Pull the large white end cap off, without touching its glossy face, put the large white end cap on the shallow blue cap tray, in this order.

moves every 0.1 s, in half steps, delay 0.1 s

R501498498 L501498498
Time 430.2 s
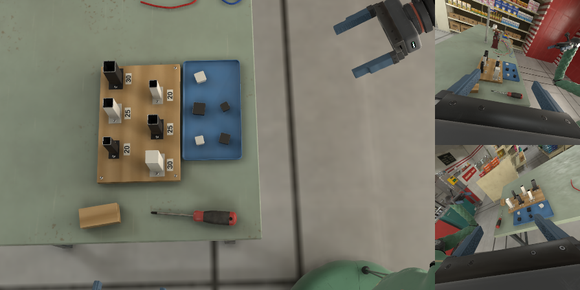C574 R549749368412536469481533592110e654840387 L448752257511523597599492490110e439852150

R494498495501500498500
R481500488502500496500
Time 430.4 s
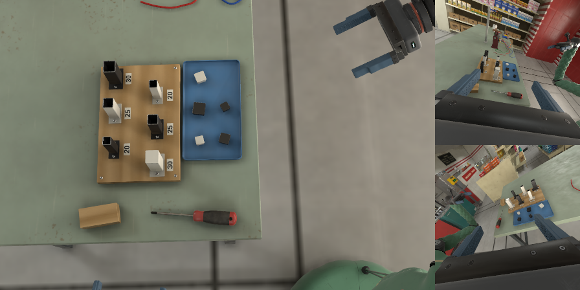C574 R548749368412536469481533592110e654840387 L448752257511524597599492490110e439852150

R459502479505500494500
R438506471508500488493
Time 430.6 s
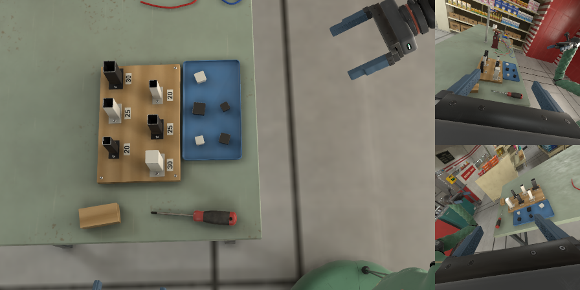C574 R545749366413538470482532593110e653837389 L449752257511524596599492490110e439852150

R422508463510502485500e458444539
R413510458510502485486
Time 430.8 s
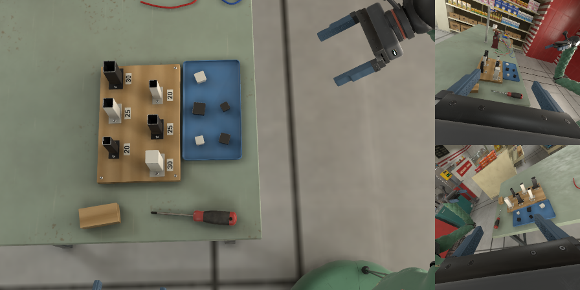C574 R537751363415544471484530594103e650831393 L448752257511524596599492490110e439852150

R407512457510502485500
R409512458510502485493
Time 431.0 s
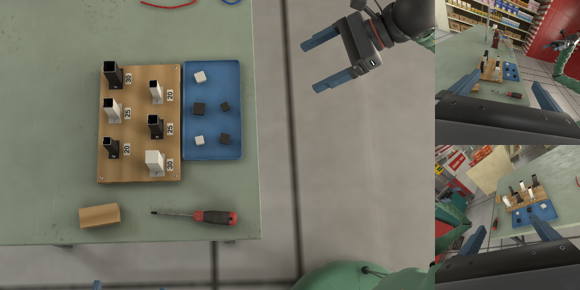C574 R529752359417548473486528595096e646828396 L448752257511524596599492490110e439852150

R407512457511500483500e390460527
R411512459511500483493e383468519
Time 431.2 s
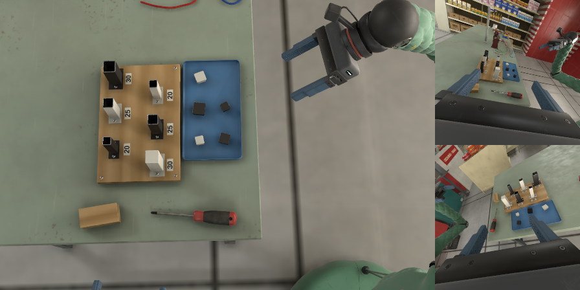C574 R517754354421556476488525596089e632820400 L448752257511524596599492490110e439852150

R411514459510502485500e385470511
R411516459510502485493e385472505
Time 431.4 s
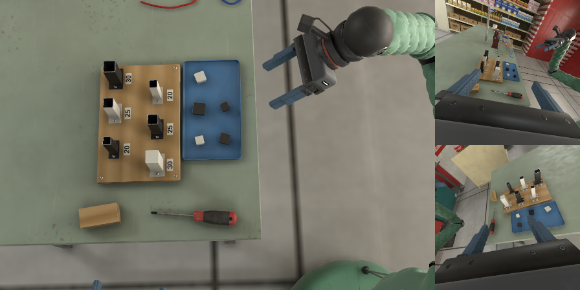C574 R507756350424562478490522597082e620817402 L448752257511524596599492490110e439852150

R411516459511500483500e383472501
R411518459511500483494e386474494
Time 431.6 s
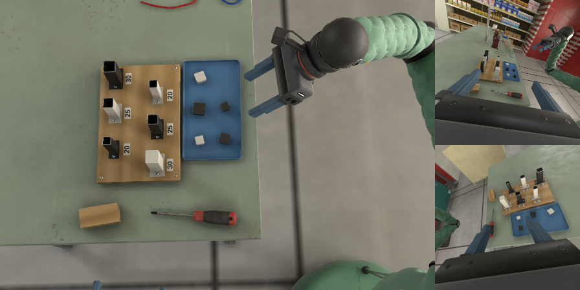C574 R498758346428567481491519598075e608813402 L448752256511524597599492490110e439852150

R411520459511502483500e387476488
R412522462510502485493
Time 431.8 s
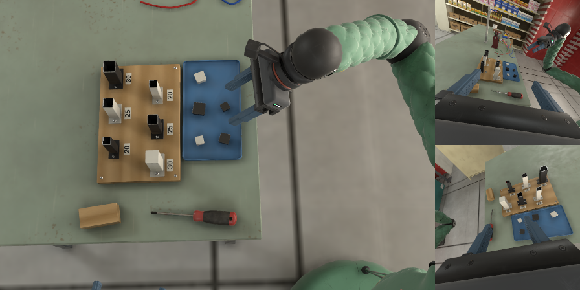C574 R488760342433572484493516599069e597810401 L448752256511524597599492490110e439851149

R413526463510502485500
R415528464510502485493
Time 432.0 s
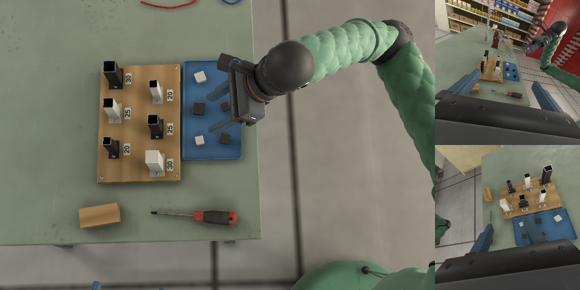C574 R479763338437576486494513599062e586807399 L448752256511523597599492490110e439852149

R415532464511502483500e412472478
R418536467511500483497e433452486
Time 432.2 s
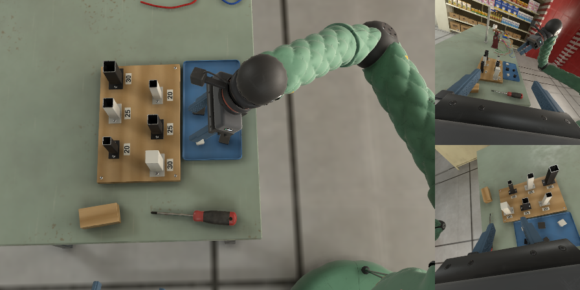C574 R469767334442581490495509599055e577804397 L448752256511523597599492490110e439852149

R423540470510500485500e440460485
R429546475509502487500e439478478
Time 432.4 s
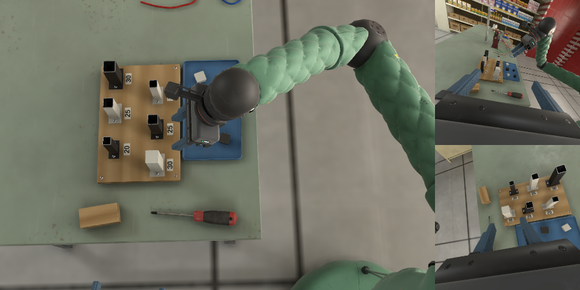C574 R461771331447584493496505600052e571798396 L448752256511523597599492490110e439851149

R443550480508502488500
R460546486507500490500
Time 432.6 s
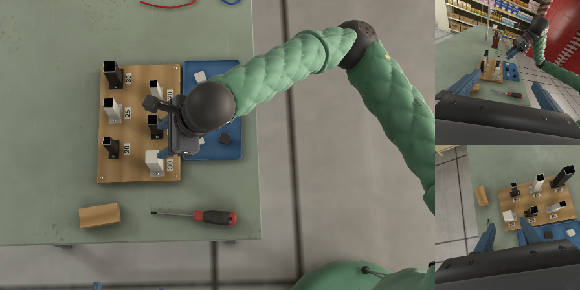C574 R454777329451587496497503600052e565798394 L448752256511523597599492490110e439851150

R475540492505500491500 L504496500
R487528498503500495500
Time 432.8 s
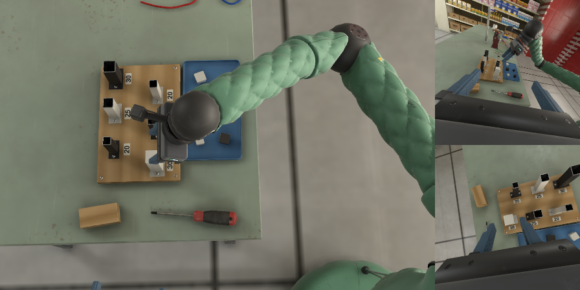C574 R451782328454589498497501600052e562798392 L448752256511523597599492490110e439851150

R496514500
R501506498
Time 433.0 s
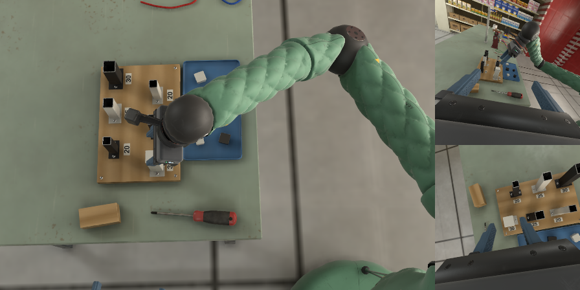C574 R450784328455589498496500600052e562799392 L448752256511523597599492490110e439851150

hold
hold
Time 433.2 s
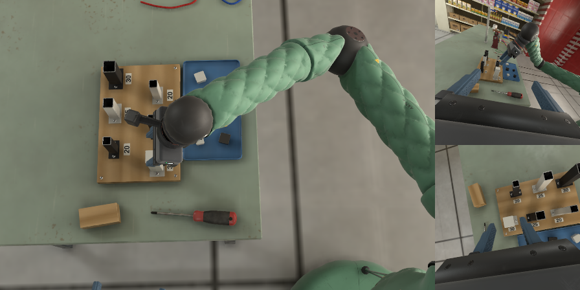C574 R450784328455589498496500600052e562799392 L448752256511523597599492490110e439851149

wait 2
R502496501
R504494500
hold
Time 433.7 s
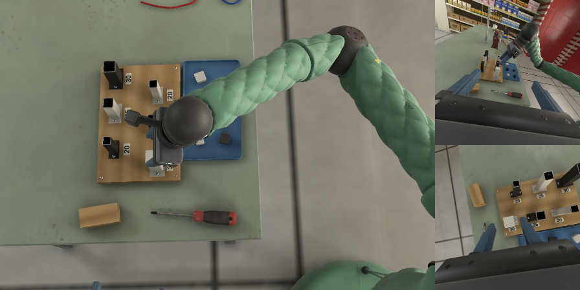C574 R450784328455589498496500600052e562799392 L448752256511523597599492490110e439851150

hold
R504496500
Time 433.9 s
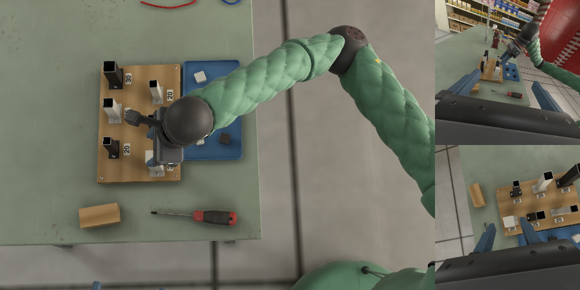C574 R450784328455589498496500600052e562799392 L448752256511523597599492490110e439851150

hold
hold
R499508502501502498500
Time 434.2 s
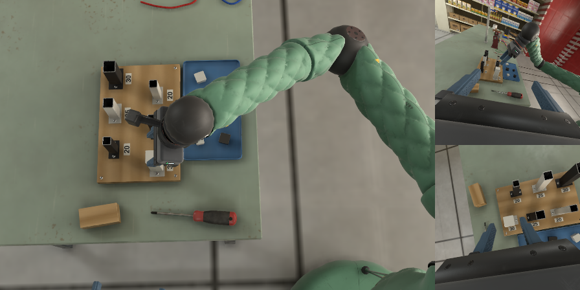C574 R450784328455589498496500600052e562799392 L448752256511523597599492490110e439851150

R495522502
R491536500
